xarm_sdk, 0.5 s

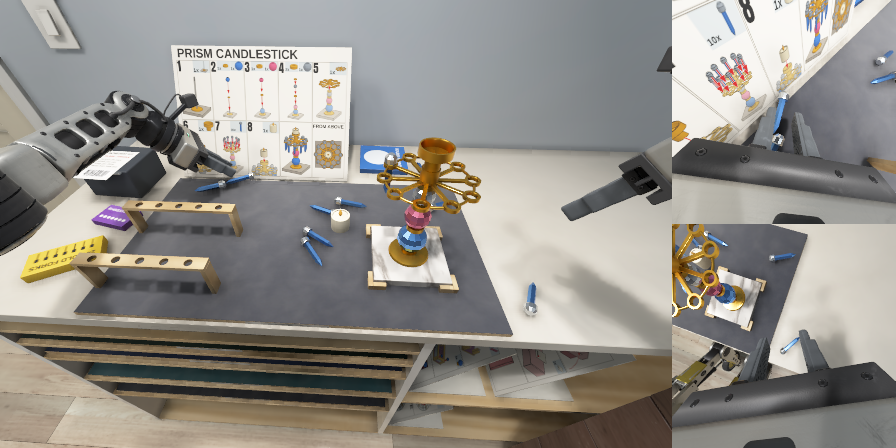R 408 -296 190, 36 22 -90, 52 -85 0, 42. L 665 291 57, 37 -56 -74, -83 -56 1, 24. Base. Head 3 44. Camera 122 5 412, 72 4 -69, 6 -100 0
right.set_servo_cartesian([407.6, -295.8, 190.1, -179.9, -25.2, 31.5])
right.set_gripper_position(324)
left.set_servo_cartesian([664.8, 290.7, 56.8, 179.2, -42.3, -55.6])
left.set_gripper_position(183)
base.move(0.0, 0.0, 0.0)
head.move(3.3, 43.9)

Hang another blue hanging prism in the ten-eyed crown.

left.set_servo_cartesian([667.9, 292.4, 42.1, 179.8, -42.1, -57.5])
